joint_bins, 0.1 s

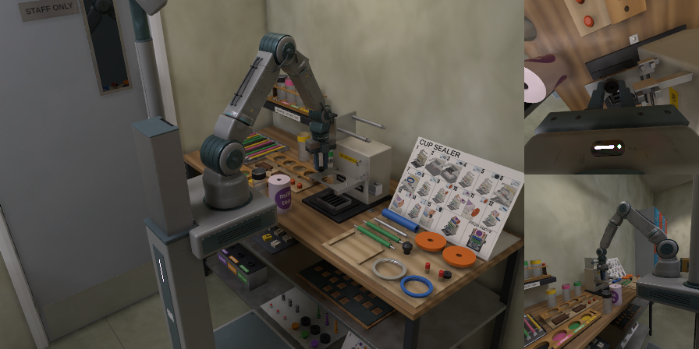R joints -8 38 1 111 -2 31 -64, 529 73 910, 0 0 -100, 97 -26 0, 25. Torso joints 588. Base. Camera -618 -1255 1785, 49 75 -46, 82 -57 -7

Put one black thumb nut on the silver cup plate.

128 128 128 128 128 128 128 52 128 128 128 128
